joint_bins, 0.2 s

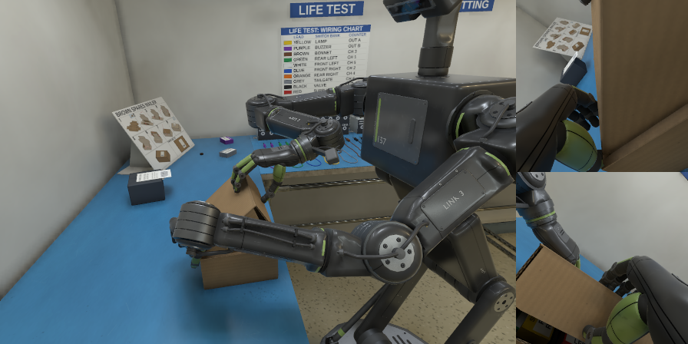R joints 85 19 -95 128 18 -113 104, 458 -30 1057, 50 -6 -87, 86 -11 50, 56, tips 15 12 124, 21 83 125, 4 84 125, -12 81 122, -27 81 109. L joints 58 9 -32 54 79 -78 -77, 608 20 957, 19 -27 -94, 8 96 -26, 36, tips 15 -22 124, 21 -72 125, 4 -73 125, -13 -74 121, -27 -75 109. Torso joints 461. Base. Camera 604 586 1365, -24 -90 -38, -96 27 -4

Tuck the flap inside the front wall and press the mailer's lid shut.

127 125 116 129 109 122 132 99 128 129 128 128 127 128 128 127 128 128 128 128 128 127 128 128 128 128 128 128 128 128 95 128 128 128 128 127 128 128 128 128 128 128 128 128 128 128 128 128 128 128
